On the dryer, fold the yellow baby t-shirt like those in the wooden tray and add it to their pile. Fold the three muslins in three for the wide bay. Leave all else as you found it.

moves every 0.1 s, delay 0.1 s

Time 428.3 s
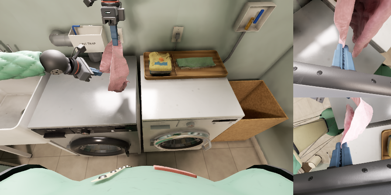C557 R472589371500595469501531595002e568466339 L444628371547577544557512419002e316550282 E500556

R501503500505500500500 L488488496495508509500
R502503499505500500500 L489487497496508509500
R502504499505500500500 L489485498496508509500
R501504499505500500500 L489483499495508510500
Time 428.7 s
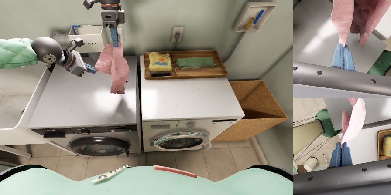C557 R472590372500597475501525597002e567465338 L439624371541584535548512413002e316546282 E500556

R501504499505500500500 L488481499495508510500
R501503500505500500500 L488478500495508510500e503485508
R501503500504500501500 L488477500495508509500
R501502500505500501500 L488476501495508509500
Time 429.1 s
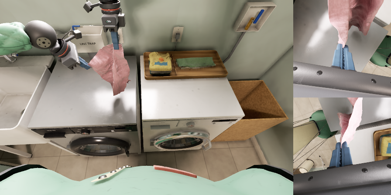C557 R472593372500598482501518598002e564462336 L433616371532592523534512407002e317540284 E500556

R502503499505500500500 L488476501495509509500
R501502499505500500500 L488474501495509509500
R501503499505500500500 L488476501496508510500
R501502499505500500500 L489478501496508510500e507485512
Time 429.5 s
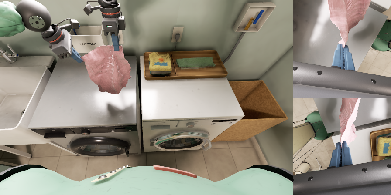C557 R472595372500599488501512599002e562460335 L428608372524596514522509403002e318537285 E500556

R501501500505500500500e488501498 L491480501495508509500
R502501500504500500500e487500499 L492482501495508509500
R502500500504500500500e487499500 L493484500495508510500
R502501499505500500500 L495489499495508510500
